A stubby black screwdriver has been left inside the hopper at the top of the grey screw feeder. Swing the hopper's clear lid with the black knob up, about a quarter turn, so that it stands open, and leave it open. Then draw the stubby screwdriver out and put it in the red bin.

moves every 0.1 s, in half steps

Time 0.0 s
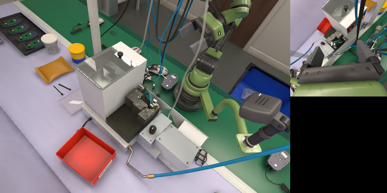C554 R545590378423559476478511597094

hold
R500500500500500500473
R496502495502498499500
R488504491502498499466
R474508483502496499500
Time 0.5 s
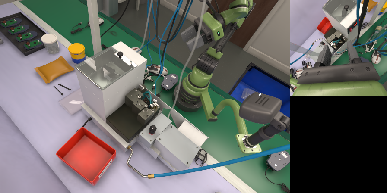C554 R545591377424560476477510597039

R456514473500494497467
R437518466500494497500
R421520461502494499500
R410522457504494499500
R401524456504494499500
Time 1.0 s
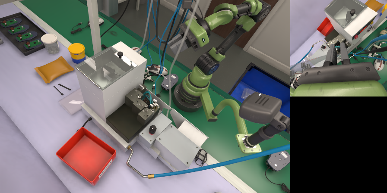C554 R531594370426562474474508596014

R397524459507500499500
R394524469510508500500
R402522483512520499500
R413520497512530499500
R431516509506538498500
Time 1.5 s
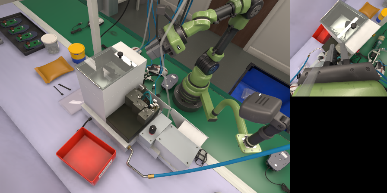C554 R512597366424563485483503599013

R442518517503544498500
R452520523499548496500
R503500498500496500500
hold
hold
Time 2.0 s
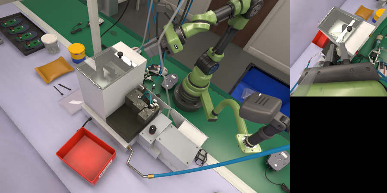C554 R512597367420559488489505599013

hold
hold
hold
R493506498
R496506498
R497506500
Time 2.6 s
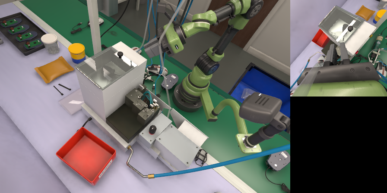C554 R512597367421560487487505599013

R497506500
R499506498
hold
R499504498
R499504498
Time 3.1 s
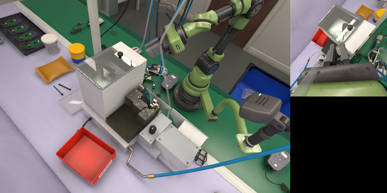C554 R513597367421560488488505599013

R500504500
R508502497502498493500
R519500492501490494500
R538498490501484494500
R558494493499478496500
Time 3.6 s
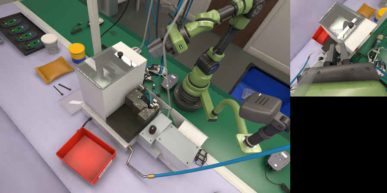C554 R516597367422561484484504599013

R573490499498478494500
R583488506497482492500
R587488510497486492500
R589488516495490491500
R589490519497490490500
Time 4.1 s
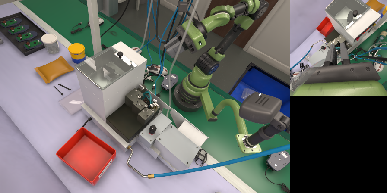C554 R531594368427563474472507596014

R589492522499490488500
R584494523500490487500
R580496524500490487500
R565496520501492489500
R546498517501494492500
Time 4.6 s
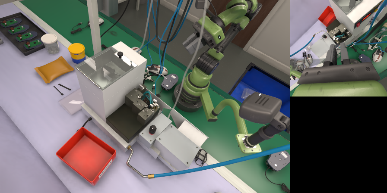C554 R548593372434568469467510594014

R529500510
R515500506
R507500502500500497500
hold
hold
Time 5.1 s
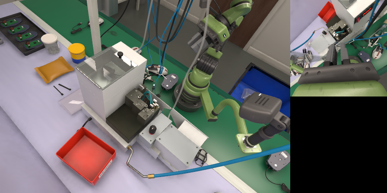C554 R551593374436570469466510593014

hold
R505498506498500501500
R510496513497500500500
R516494520496502501500
R518492526493502501500
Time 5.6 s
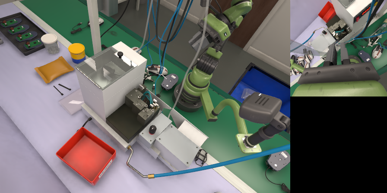C554 R552593375436570468466512593014

R521490529493502501500
R521490529493502501500
R519492524494502499500
R514496517
R507498509
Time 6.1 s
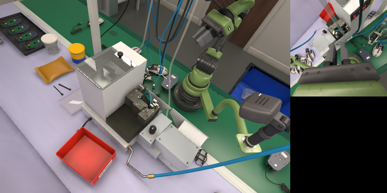C554 R556591381435568466467516593014

hold
hold
hold
hold
hold
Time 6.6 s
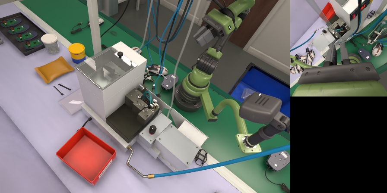C554 R557591381435568466467516593014

hold
hold
hold
hold
hold
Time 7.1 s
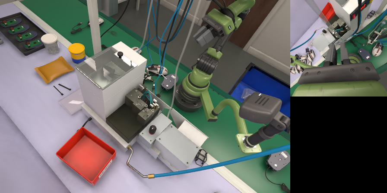C554 R557591381435568466467516593014

hold
hold
R500500490500492503500
R497500477502482506500
R492500458504472512500
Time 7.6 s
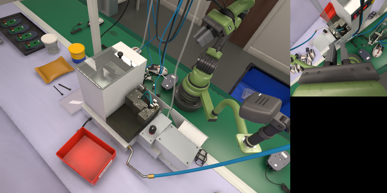C554 R557591380436568464464515592014

R488502443507466515500
R481504431510468515500
R475508423510476513500
R464510422511494507500
R452512423508514501500
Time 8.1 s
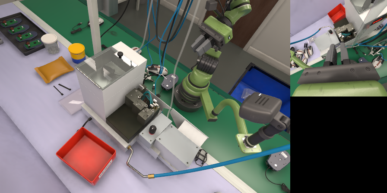C554 R552592367437565456447506585014

R444514435506530498500
R439514449505542496500
R436514464500548497500
R434514478500552500500
R431512490498552501500
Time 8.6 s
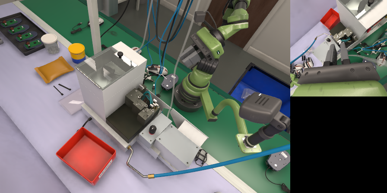C554 R540595356430567476471504596014

R430512502498552504500
R430512512498552504500
R432510520497554505500
R433510528497554505500
R433510535495554504500
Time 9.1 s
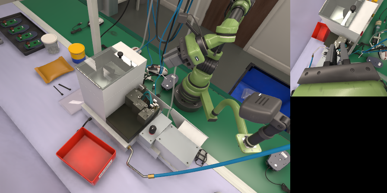C554 R527597358425566502507505600014

R435510544495552504500
R437510550495552504500
R439510556495552504500
R440510560494552505500
R443508563494550505500
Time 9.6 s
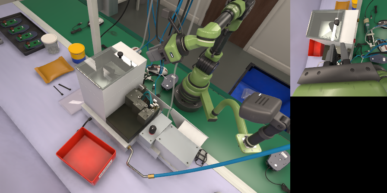C554 R514599368428565526541509591014

R447508565492550506500
R456506557495542507500
R469504545497532505500
R481502528498520504500
R490500516
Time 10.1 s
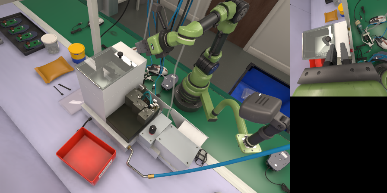C554 R506601378435564542563514576014

hold
R498500504500502500500
hold
hold
R479514519
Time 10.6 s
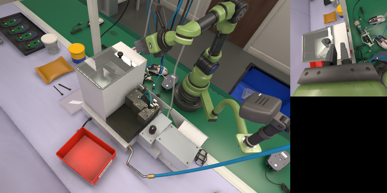C554 R505601379436564543565514575014

R459528535
R444538542
R443540535
R452536520
R461532505
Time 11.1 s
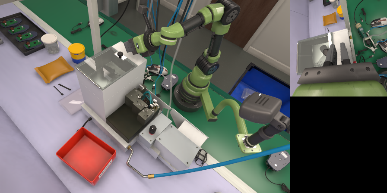C554 R495608385436564543565514575014

R471522492497500502500
R478514485494500505500
R484500487487500510500
R489488489486498514500
R494476492478500520500
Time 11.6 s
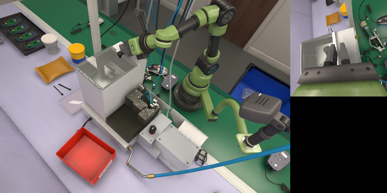C554 R491609383433563539564522574012

R494468492473500524500
R493462491467500529500
R491458489464498531500
R487456487462498533500
R486454486462498533500
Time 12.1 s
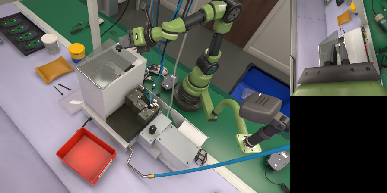C554 R490601382421556526557550565012

R482454481462500533500
R481454476463500534500
R486456466466500532500
R492458455471498525500
R496454437479498519500
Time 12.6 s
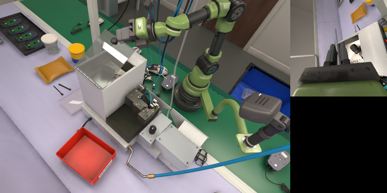C554 R487592377411543516545574550013

R499450422
R500450413
R490448426499496498524
R474446431496496498500
R457444429493492498540
